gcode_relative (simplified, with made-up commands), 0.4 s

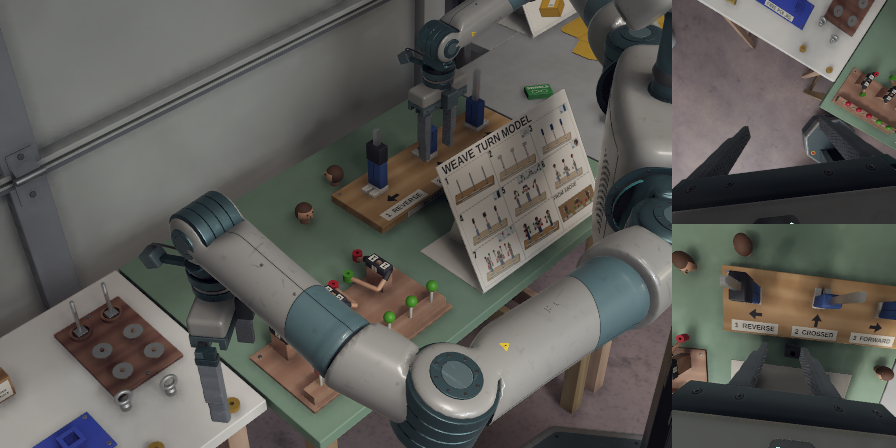R 425 -443 145, 0 -1 -100, -63 -77 0, 59. L 628 427 381, 0 0 -100, 0 -100 0, 128. Base. Camera 304 1227 1357, 16 -74 -65, -98 -17 -5

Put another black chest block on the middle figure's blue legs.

T1 G91 G1 X-25.2 Y-0.7 Z-49.0 A0.0 B0.0 C-0.1 S59.4
T2 G91 G1 X0.3 Y0.0 Z-0.2
